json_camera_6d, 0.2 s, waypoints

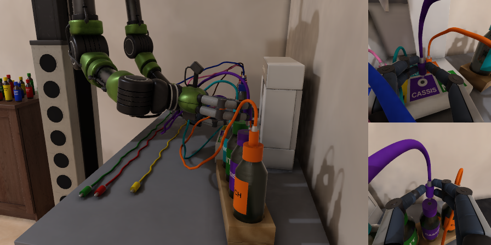R 126 -28 603, 93 20 -32, -36 20 -91, 11, tips 0 -15 145, 12 13 146, -12 14 147. L 151 -1 965, 89 22 -41, -46 38 -80, 11, tips 0 -1 144, 12 -28 146, -12 -29 147. Base. Camera 396, 0 -96 -29
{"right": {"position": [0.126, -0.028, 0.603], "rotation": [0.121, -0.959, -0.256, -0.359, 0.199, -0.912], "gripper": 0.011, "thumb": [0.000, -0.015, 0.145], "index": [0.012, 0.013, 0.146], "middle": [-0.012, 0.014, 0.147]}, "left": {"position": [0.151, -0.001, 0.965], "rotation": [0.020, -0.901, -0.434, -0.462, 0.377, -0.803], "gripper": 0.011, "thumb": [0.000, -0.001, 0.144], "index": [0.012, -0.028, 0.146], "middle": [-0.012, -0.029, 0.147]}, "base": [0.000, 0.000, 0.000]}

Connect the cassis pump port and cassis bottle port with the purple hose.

{"right": {"position": [0.126, -0.028, 0.603], "rotation": [0.122, -0.959, -0.257, -0.358, 0.199, -0.912], "gripper": 0.000, "thumb": [0.000, -0.008, 0.143], "index": [0.012, 0.008, 0.144], "middle": [-0.012, 0.008, 0.144]}, "left": {"position": [0.152, -0.001, 0.965], "rotation": [0.021, -0.900, -0.435, -0.463, 0.377, -0.802], "gripper": 0.000, "thumb": [0.000, -0.009, 0.140], "index": [0.012, -0.020, 0.144], "middle": [-0.012, -0.020, 0.145]}, "base": [0.000, 0.000, 0.000]}
